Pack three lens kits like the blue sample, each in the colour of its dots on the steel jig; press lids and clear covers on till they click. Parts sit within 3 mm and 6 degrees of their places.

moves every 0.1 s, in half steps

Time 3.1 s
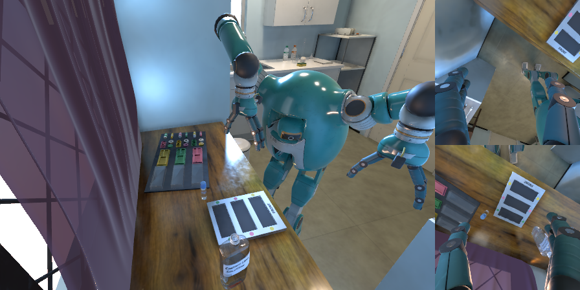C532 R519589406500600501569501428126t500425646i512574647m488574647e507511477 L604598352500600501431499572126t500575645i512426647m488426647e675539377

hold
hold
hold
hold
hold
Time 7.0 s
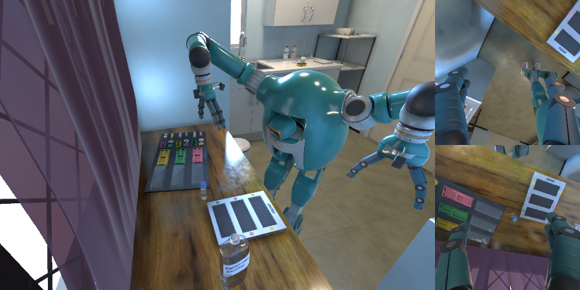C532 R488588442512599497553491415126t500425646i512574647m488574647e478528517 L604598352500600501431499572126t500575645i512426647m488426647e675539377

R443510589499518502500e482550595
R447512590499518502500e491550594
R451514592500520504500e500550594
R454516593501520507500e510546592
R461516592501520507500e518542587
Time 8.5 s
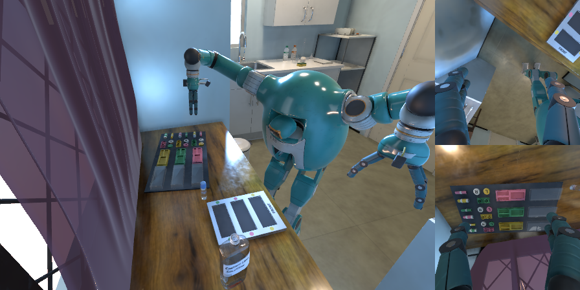C532 R466597501494600499508500400126t500425646i512574647m488574647e491555571 L604598352500600501431499572126t500575645i512426647m488426647e675539378

hold
hold
hold
B498497498
B494491495
B491486493
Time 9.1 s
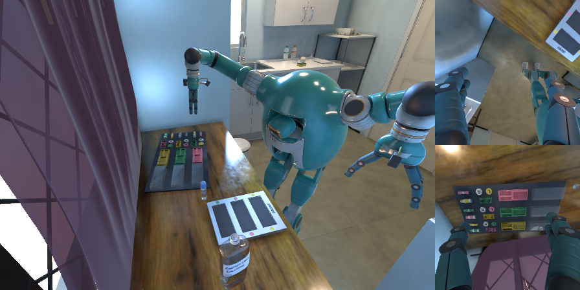C532 R465597505494600500508500400126t500425646i512574647m488574647e492555574 L603598354500600501431499573126t500575645i512426647m488426647e674539379

B492487494
hold
hold
hold
hold
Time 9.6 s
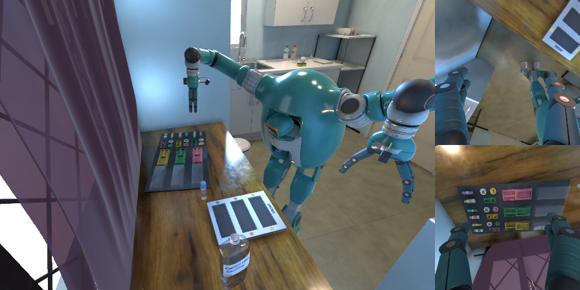C532 R465597509494600500507500400126t500425646i512574647m488574647e492555579 L601598357500600501432499573126t500575645i512426647m488426647e672539382

hold
hold
hold
hold
hold
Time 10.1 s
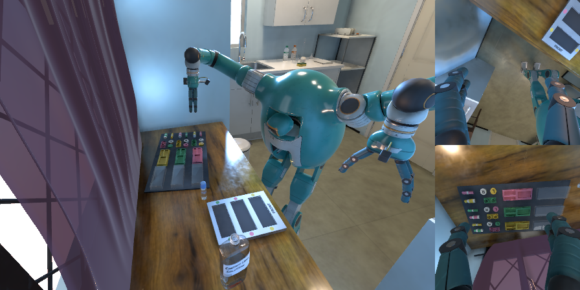C532 R465597509494600500507500400126t500425646i512574647m488574647e492555579 L601598357500600501432499573126t500575645i512426647m488426647e672539382

hold
E503500
E520500
E546500
E567499
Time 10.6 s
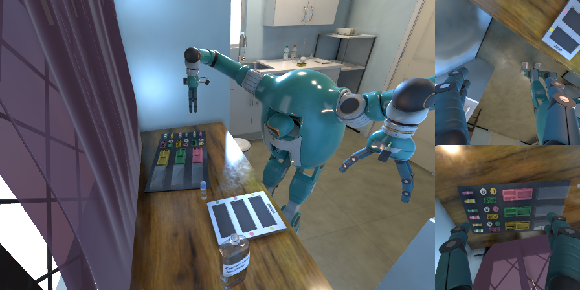C532 R465597510494600500507500400126t500425646i512574647m488574647e492555579 L601598358500600501432499573126t500575645i512426647m488426647e672539382

E569499
E549500
hold
hold
hold
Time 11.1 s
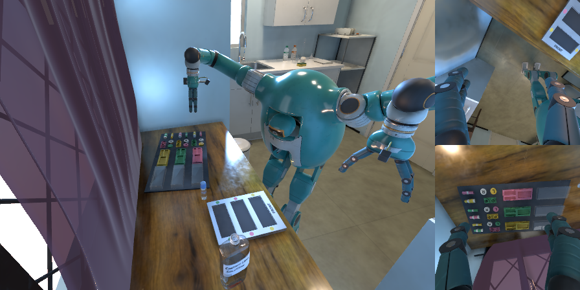C532 R465597510494600500507500400126t500425646i512574647m488574647e492555579 L601598358500600501432499573126t500575645i512426647m488426647e672539382

hold
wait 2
R483508493500486500500t500503500i500497500m500497500
R462520485501468499500t500512500i500489500m500489500
R443538477501448499500i500488500m500488500
R435556471500432497500t500510499i500489499m500489499
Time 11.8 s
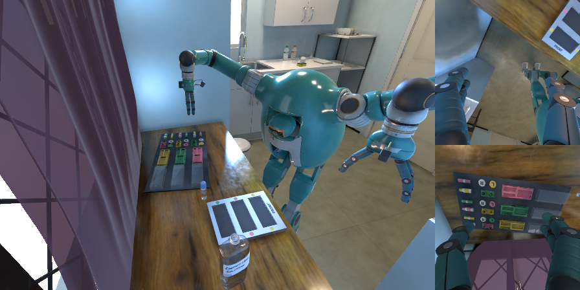C532 R457601507495600499530500404112t500435646i512564647m488564647e489554576 L601598358500600501432499573126t500575645i512426647m488426647e672539382

R438572474501424499500t500507499i500490499m500490499
R448586478501422499500t500506500i500489500m500489500
R459596483501422499500t500506500i500488500m500488500
R469602486501420501500t500506500i500487500m500487500
R478604491501420501500t500508500i500488500m500488500
